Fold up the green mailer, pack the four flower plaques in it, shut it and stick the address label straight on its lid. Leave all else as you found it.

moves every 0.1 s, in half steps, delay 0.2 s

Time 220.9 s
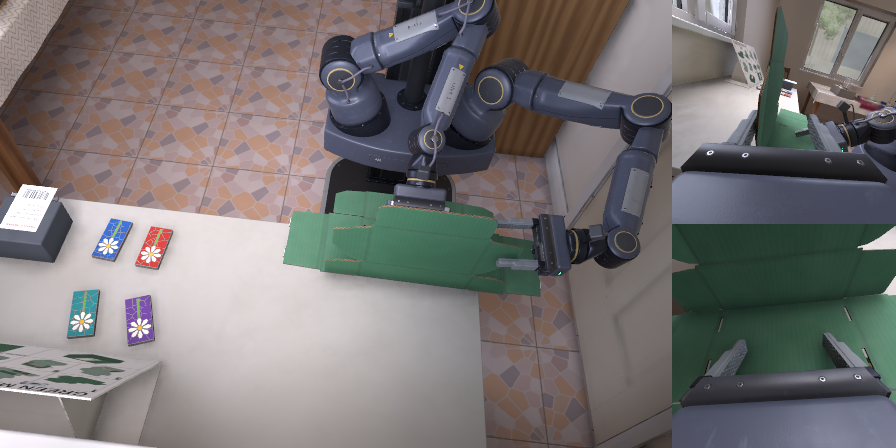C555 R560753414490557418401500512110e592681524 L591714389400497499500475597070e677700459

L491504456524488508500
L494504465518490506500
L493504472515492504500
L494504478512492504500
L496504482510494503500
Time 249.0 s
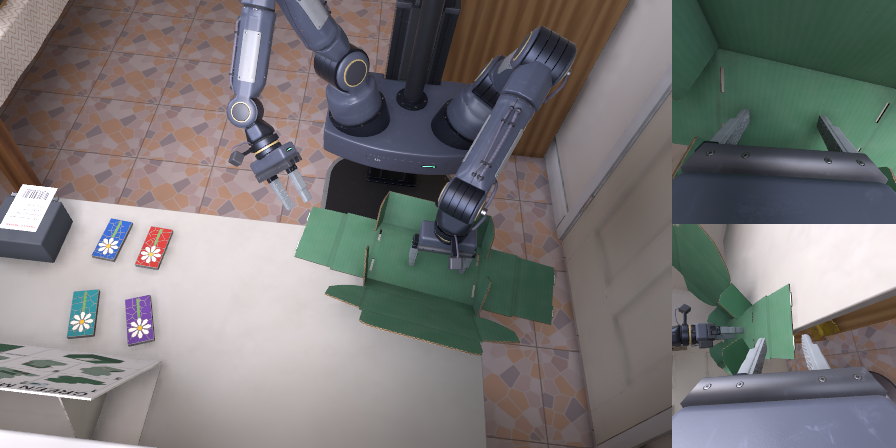C555 R499746434552558437437576517050e476651519 L572755402500600499401500515099e610660461

R587554481
R562502487501500498500
R536450495
R524418495
R520416493499498502500
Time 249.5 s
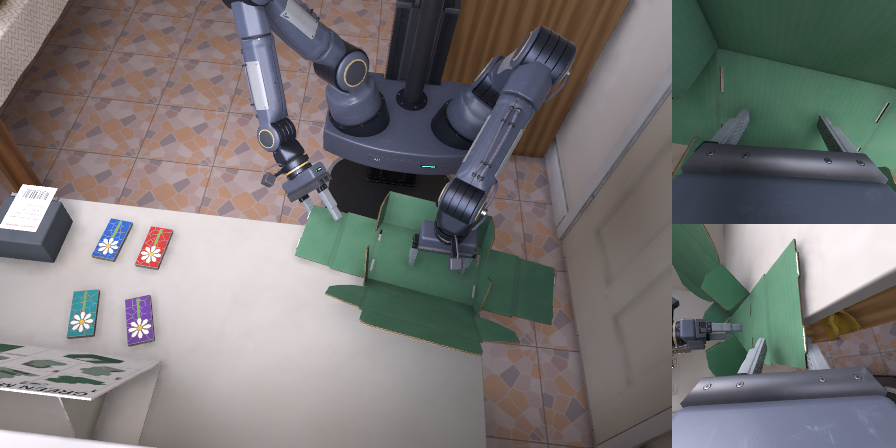C555 R516752430554554436441579517051e470657511 L572755402500600499401500515099e610660461

R523418482504494505500
R531424476510490510500
R540432467515488516500
R549442464519488522500
R558452459519488524500
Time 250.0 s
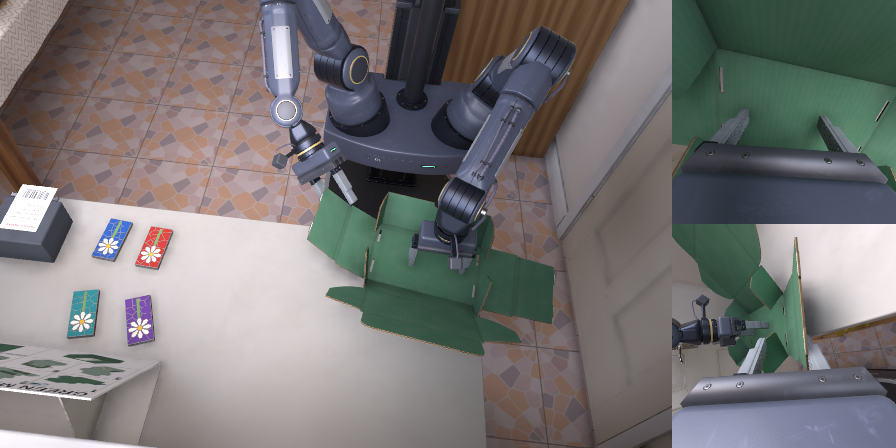C555 R523732426554562443435574518051e483647520 L572755402499600499401500515099e610660461

R564460461519490524500
R570470463519492522500
R574480465518492519500
R578494469514494515500
R576502475509498512500
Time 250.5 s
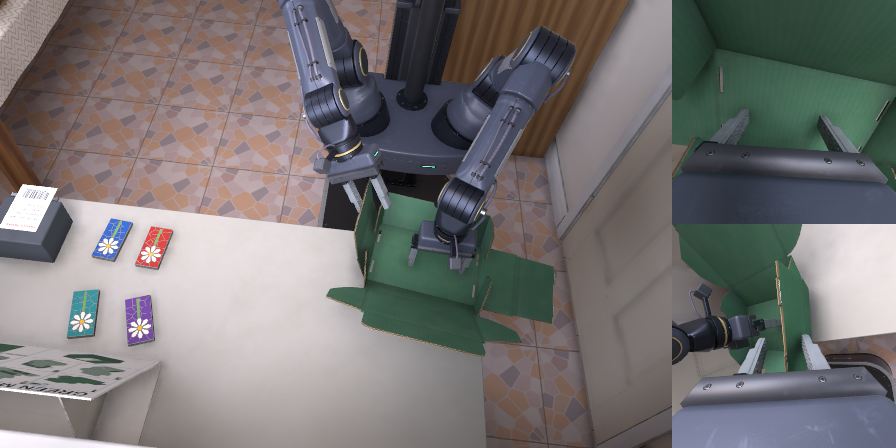C555 R539723416544580460420555522050e490647508 L572755402500600499401500515099e610660461

R551502486502500507500
R515500496
R467498510498500493500
R432502521497500488500
R412508527496500485500
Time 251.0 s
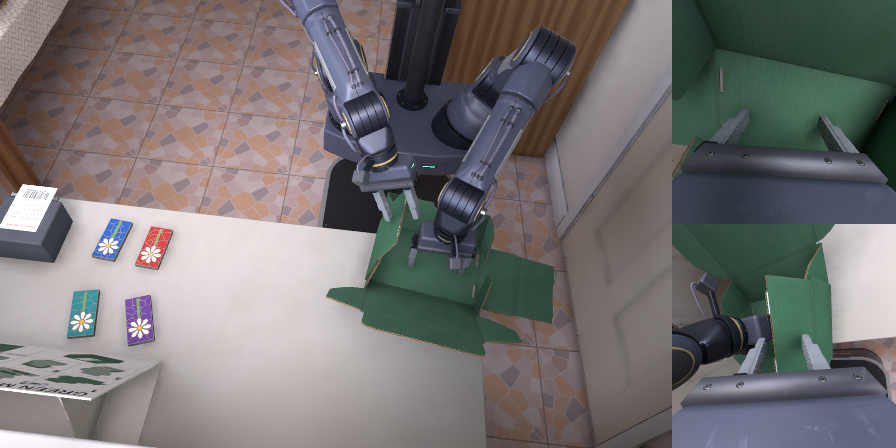C555 R548723413541584463417551523050e494647501 L572755402500600499401500515099e610660461

R415518526495500484500
R420528523495500484500
R423528522494500485500
R426492522492504494500
R433452522489506504490
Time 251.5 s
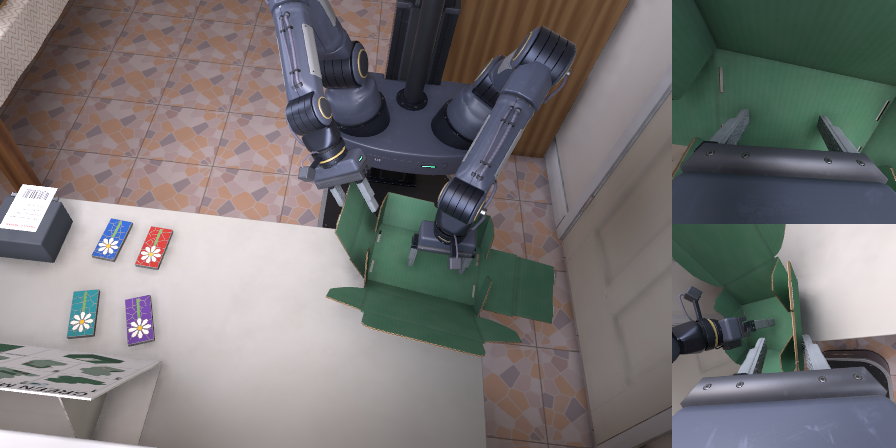C555 R526728419552575460425563521050e484648511 L572755402500600499401500515100e610660461

R456438525489492512500
R480450527489472514500
R503466530491450518500
R520476533493436520500
R529482534494430521500
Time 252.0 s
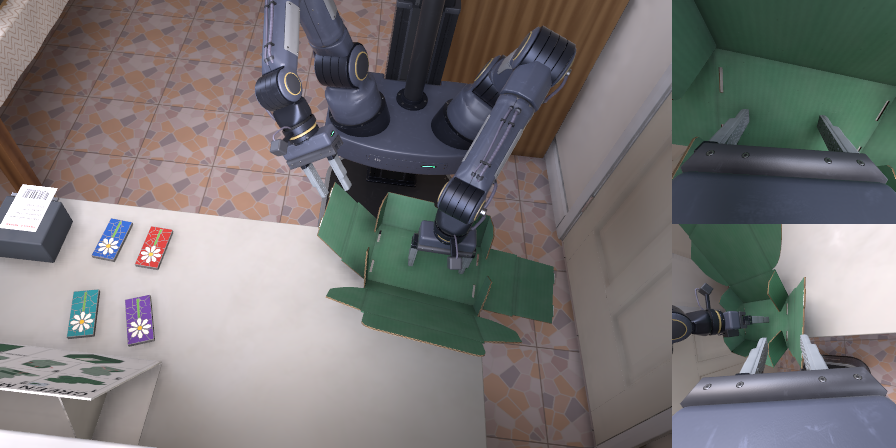C555 R516717425552576461418557502040e486646522 L572755402500600499401500515100e610660461

R532484534493428522500
R538488533490434527500
R541492528486440529500
R548500526478448536500
R552508521470454540500
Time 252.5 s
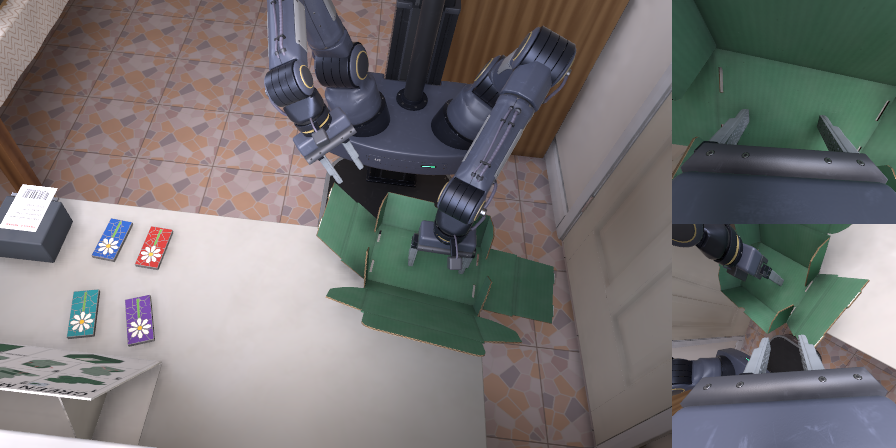C555 R525714434550586485422536448040e486646518 L572755402500600499401500515100e610660461

R558516519462460544500
R561520516458466546500
R565522517454468548500
R564524515454470548500
R560530513458472543500
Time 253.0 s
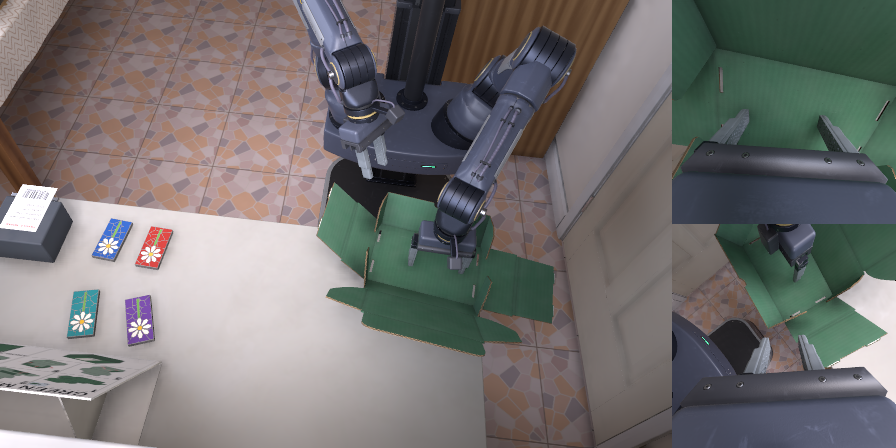C555 R539718438520593468442485420040e490644523 L572755402500600499401500515100e610660461

R559540514462476537500
R549558514474484525500
R542572514485490514500
R524550508
hold
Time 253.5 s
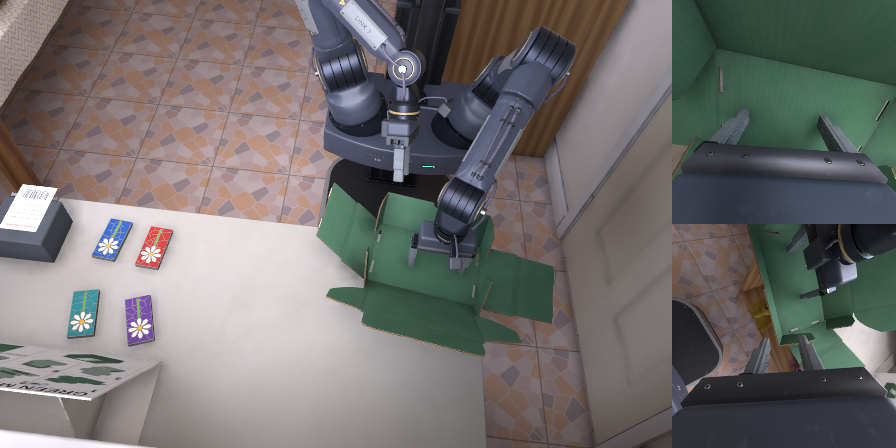C555 R553731442503584445466450421040e495644512 L572755402500600499401500515100e610660461

R499500502500500500500
hold
hold
hold
R500512493
R500524483
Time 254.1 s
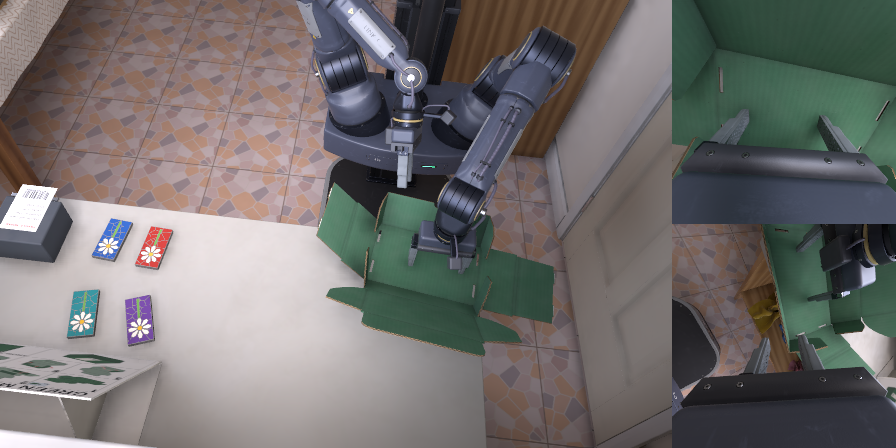C555 R554733442503583445467449421040e496644510 L572755402500600499401500515100e610660461

R500532477e504510458
R500530477499498502500
R498530479
R498528479503498500476
R496514479518496496500
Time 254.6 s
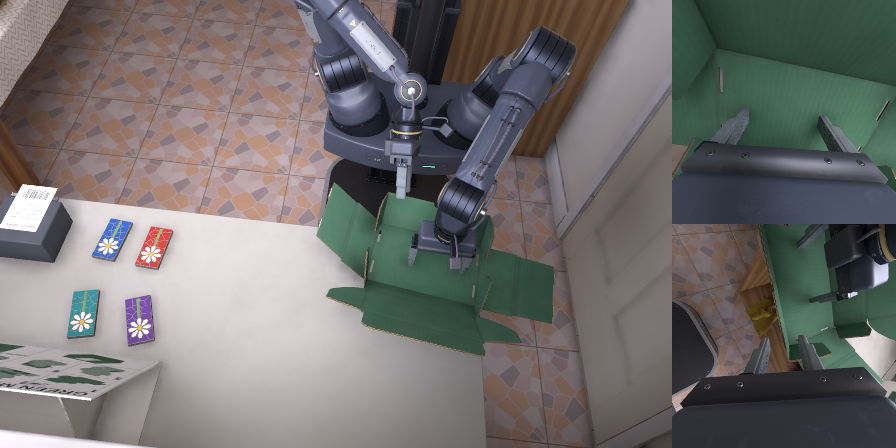C555 R554740437503583445467449421040e497646501 L572755402500600499401500515100e610660461

R496498479533494492500
R496490479540490490500
R497492480544490488500
R496494482542490487500
R498496483540490487484
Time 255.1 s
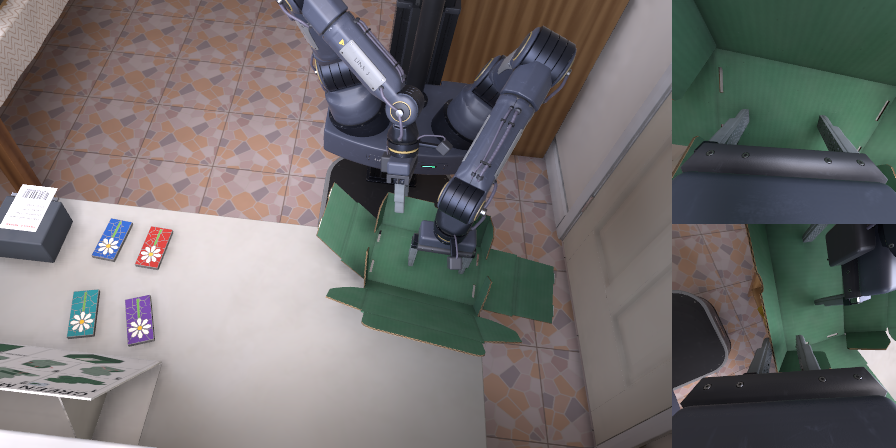C555 R553742431510594467470471409019e492651493 L572755402500600499401500515100e610660461

R498496489526494492500
R501498496510498497500
hold
hold
hold
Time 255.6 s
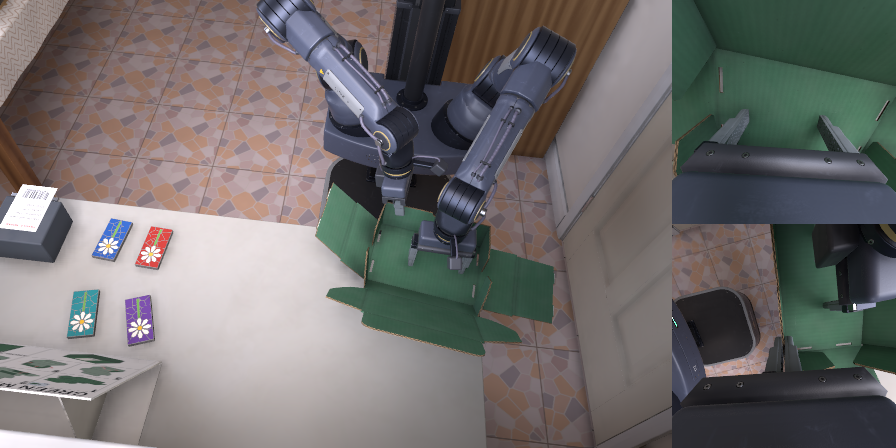C555 R552741429518598490474495404002e489657486 L572755402500600499401500515100e610660461

L501520508
L500510507
L500490507
L500450507
R499500502500500500500 L502408504
R490500503500496500500 L504396501499512502500
R482500501500494500500 L510408497500528500500
